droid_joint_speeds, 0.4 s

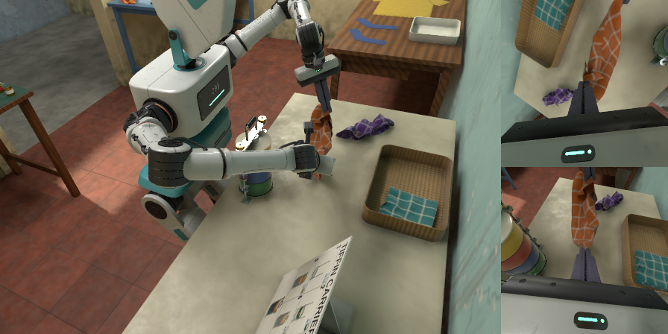R joints 115 40 -123 92 -25 50 -70, 488 -52 149, -5 72 -69, 100 4 -3, 2. L joints 127 39 -106 110 103 -84 11, 468 163 211, 29 3 -96, -79 -56 -26, 3. Torso joints 285. Base. Camera 661 -837 855, -33 67 -66, 92 39 -6

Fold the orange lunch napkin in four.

[0.14, -0.11, -0.17, 0.06, -0.30, -0.01, 0.30, 1.00, -0.21, -0.04, -0.13, 0.03, -0.10, 0.11, 0.57, 1.00, 0.002, 0.000, 0.000, 0.000]
